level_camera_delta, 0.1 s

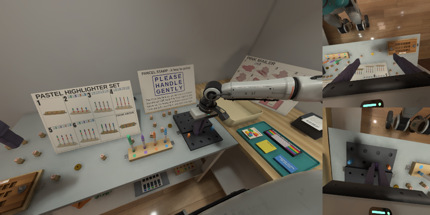R 196 488 349, -1 100 0, -95 -1 -31, 12. L -398 220 107, 0 100 0, -94 0 -33, 128. Base. Head -19 42. Camera 1312, 0 67 74, 100 0 0

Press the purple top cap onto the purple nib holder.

R494464498500500500488 L500500500 B500500500 E501500
